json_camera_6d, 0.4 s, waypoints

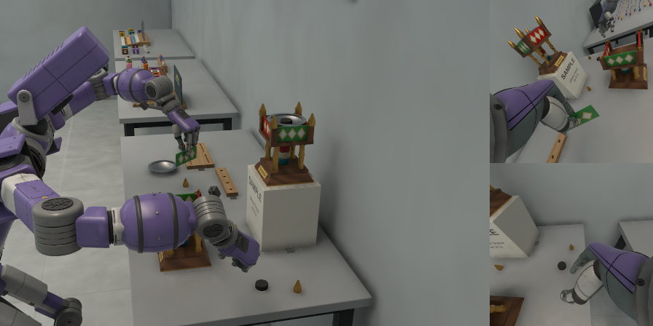R -26 227 1226, -28 51 81, 94 30 15, 24, tips 15 20 125, 15 74 125, 6 43 74, -10 40 66. L -188 -36 1659, 2 93 38, -86 -18 48, 0, tips 15 -39 124, 17 -53 126, 6 -45 63, -10 -43 55. Base. Camera 833, 2 -92 -40
{"right": {"position": [-0.026, 0.227, 1.226], "rotation": [0.167, -0.810, 0.562, 0.944, 0.296, 0.146], "gripper": 0.024, "thumb": [0.015, 0.020, 0.125], "index": [0.015, 0.074, 0.125], "middle": [0.006, 0.043, 0.074], "ring": [-0.010, 0.040, 0.066]}, "left": {"position": [-0.188, -0.036, 1.659], "rotation": [-0.512, 0.336, -0.791, -0.859, -0.177, 0.481], "gripper": 0.000, "thumb": [0.015, -0.039, 0.124], "index": [0.017, -0.053, 0.126], "middle": [0.006, -0.045, 0.063], "ring": [-0.010, -0.043, 0.055]}, "base": [0.000, 0.000, 0.000]}

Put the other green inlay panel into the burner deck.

{"right": {"position": [-0.026, 0.228, 1.226], "rotation": [0.168, -0.810, 0.563, 0.944, 0.297, 0.145], "gripper": 0.025, "thumb": [0.015, 0.020, 0.125], "index": [0.015, 0.074, 0.125], "middle": [0.006, 0.043, 0.075], "ring": [-0.010, 0.040, 0.066]}, "left": {"position": [-0.175, -0.008, 1.516], "rotation": [-0.748, 0.248, -0.616, -0.664, -0.252, 0.704], "gripper": 0.000, "thumb": [0.016, -0.048, 0.121], "index": [0.018, -0.042, 0.122], "middle": [0.006, -0.045, 0.063], "ring": [-0.010, -0.044, 0.055]}, "base": [0.000, 0.000, 0.000]}
